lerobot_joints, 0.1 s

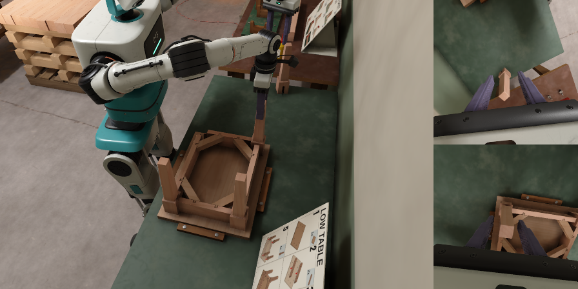R joints 116 12 -120 79 -60 74 63, 510 -64 1015, 1 -1 -100, -12 -99 1, 59. L joints 111 40 -102 71 -75 97 -88, 550 291 1090, 0 0 -100, -88 47 0, 59. Torso joints 396. Base. Camera 495 -935 1765, -11 67 -73, 99 14 -3
{"right_j1.pos": 116.1, "right_j2.pos": 12.5, "right_j3.pos": -119.7, "right_j4.pos": 79.2, "right_j5.pos": -60.0, "right_j6.pos": 74.3, "right_j7.pos": 62.7, "right_grip.pos": 46, "left_j1.pos": 111.3, "left_j2.pos": 39.9, "left_j3.pos": -102.2, "left_j4.pos": 71.0, "left_j5.pos": -75.0, "left_j6.pos": 97.1, "left_j7.pos": -87.7, "left_grip.pos": 46, "t1.pos": 396.4, "forward.pos": 0.0, "left.pos": 0.0, "turn_left.pos": 0.0}

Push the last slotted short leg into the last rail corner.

{"right_j1.pos": 119.2, "right_j2.pos": 12.8, "right_j3.pos": -117.3, "right_j4.pos": 76.4, "right_j5.pos": -57.6, "right_j6.pos": 79.9, "right_j7.pos": 60.6, "right_grip.pos": 46, "left_j1.pos": 110.1, "left_j2.pos": 38.4, "left_j3.pos": -103.1, "left_j4.pos": 62.4, "left_j5.pos": -76.0, "left_j6.pos": 96.7, "left_j7.pos": -78.7, "left_grip.pos": 46, "t1.pos": 396.4, "forward.pos": -0.1, "left.pos": 0.0, "turn_left.pos": 0.0}
